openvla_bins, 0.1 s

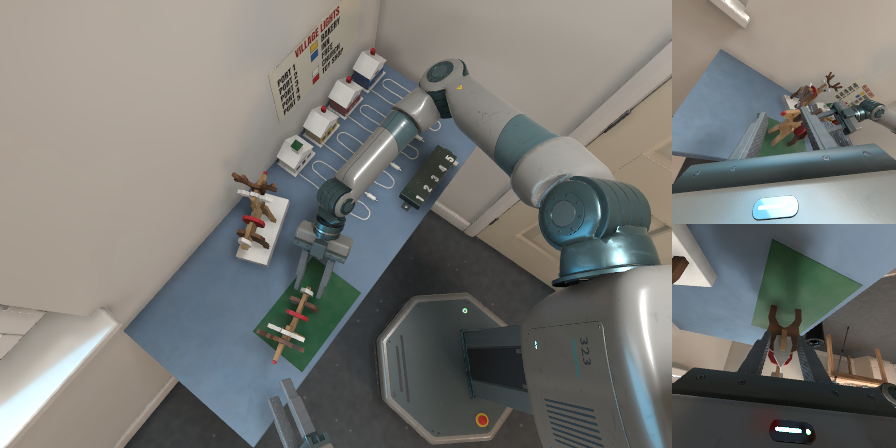R -67 160 1010, -27 84 47, 93 36 -11, 48. L -117 359 851, -46 -67 58, 42 -74 -53, 62. Base. Camera 1119, 1 -30 -95

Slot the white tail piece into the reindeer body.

131 119 121 128 128 128 96 127 135 124 124 126 129 123 128 128 128
